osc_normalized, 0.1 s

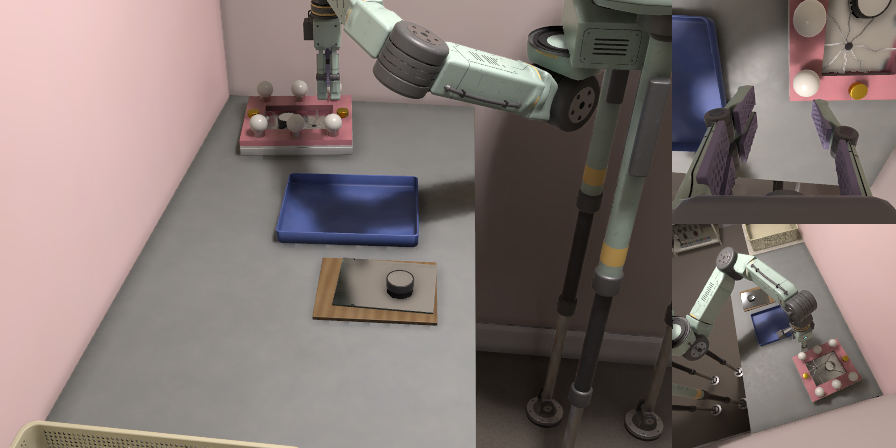R 664 -103 170, 0 1 -100, 10 -99 -1, 52. Base. Camera 432 1373 860, 12 -81 -57, -99 -14 -2

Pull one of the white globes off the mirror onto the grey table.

[0.004, -0.054, -0.046, 0.000, 0.000, 0.000, 0.13, 0.000, 0.000, 0.000]
